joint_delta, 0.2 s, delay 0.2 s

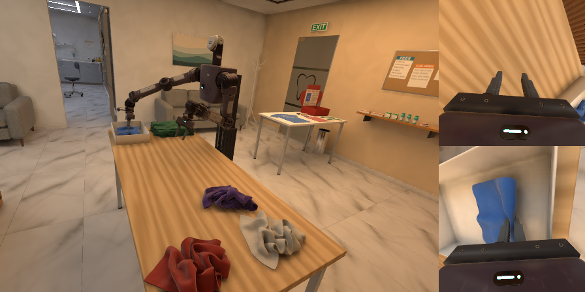R joints 70 26 -119 16 -39 50 109, 642 -373 839, 18 38 -91, -2 -92 -39, 8. L joints -10 -7 11 127 0 -96 36, 437 267 963, 35 -1 -94, 70 -66 27, 40. Torso joints 819. Base. Camera 931 1462 1423, -52 -77 -36, -85 52 11

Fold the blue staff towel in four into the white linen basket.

R502500483505516498516497 L500500500499500501500500
